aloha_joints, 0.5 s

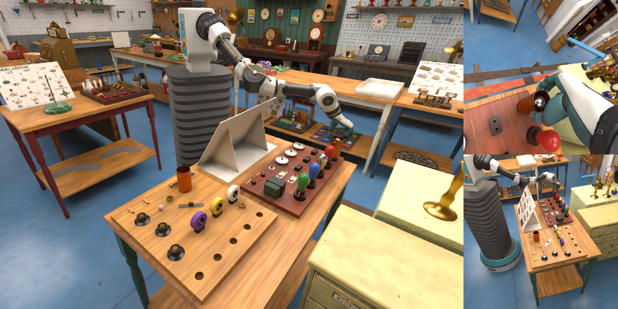R joints 22 50 54 49 -51 -9, 447 -673 103, -3 -2 -100, 94 -34 -2, 47, tips 15 15 124, 25 76 125, 6 78 125, -10 43 56, -22 42 51. Torso joints 445. Base. Camera -360 -1400 597, 31 80 -51, 93 -36 1
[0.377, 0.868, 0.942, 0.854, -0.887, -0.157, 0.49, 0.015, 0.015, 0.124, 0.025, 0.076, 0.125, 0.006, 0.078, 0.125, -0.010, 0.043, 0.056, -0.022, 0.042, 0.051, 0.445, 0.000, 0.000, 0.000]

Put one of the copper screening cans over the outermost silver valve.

[0.396, 0.849, 0.899, 0.849, -0.867, -0.186, 0.33, 0.016, 0.026, 0.123, 0.023, 0.071, 0.125, 0.005, 0.073, 0.124, -0.011, 0.043, 0.056, -0.022, 0.041, 0.051, 0.445, 0.000, 0.000, 0.000]
